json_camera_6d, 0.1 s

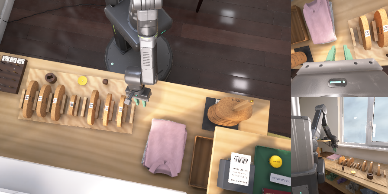R -21 32 1287, 12 55 83, -93 -24 29, 26. Base. Camera 1478, 1 -21 -98
{"arm": {"position": [-0.021, 0.032, 1.287], "rotation": [-0.359, 0.800, -0.481, -0.926, -0.242, 0.290], "gripper": 0.026}, "base": [0.000, 0.000, 0.000]}

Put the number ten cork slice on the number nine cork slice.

{"arm": {"position": [-0.070, 0.043, 1.296], "rotation": [-0.279, 0.872, -0.403, -0.958, -0.221, 0.184], "gripper": 0.026}, "base": [0.000, 0.000, 0.000]}
